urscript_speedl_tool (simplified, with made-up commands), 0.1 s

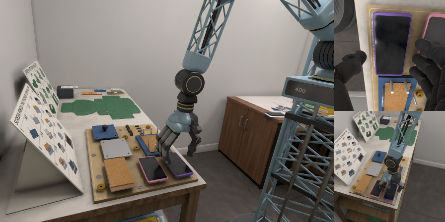R 81 397 677, -2 100 -1, -91 -2 -40, 86, tips 0 -55 176, 30 53 178, 0 54 178, -30 54 178. Camera 472, 3 32 95, 100 -9 0

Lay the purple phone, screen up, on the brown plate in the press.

speedl(in_tool([-0.001, -0.001, 0.091, 0.00, 0.00, 0.00]), a=5)
rq_move(111)
set_thumb([0.000, 0.000, 0.000])
set_index([0.000, 0.000, 0.000])
set_middle([0.000, 0.000, 0.000])
set_ring([0.000, 0.000, 0.000])
